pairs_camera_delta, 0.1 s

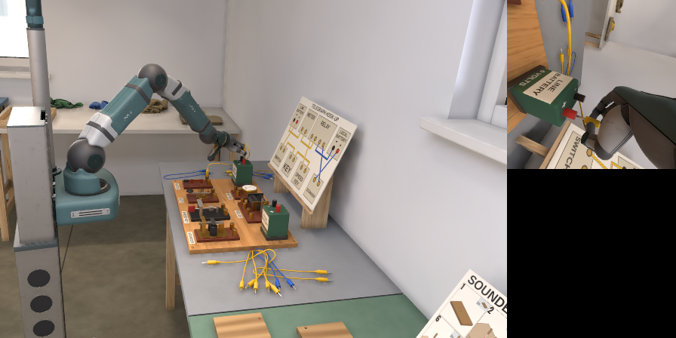R -26 -69 1962, 84 47 28, -10 -37 92, 0, tips 17 36 105, 18 57 108, 6 45 62. Base. Camera 755, 7 -94 -33

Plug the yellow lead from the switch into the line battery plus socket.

position x=+0 y=+2 z=+1 rotation rx=-0.1 ry=+0.0 rz=+0.0 grip=+1 thumb thumb_x=+4 thumb_y=+21 thumb_z=-13 index index_x=+5 index_y=-20 index_z=-15 middle middle_x=+0 middle_y=+0 middle_z=+0 | base forward=+0 left=+0 turn_left=+0.0
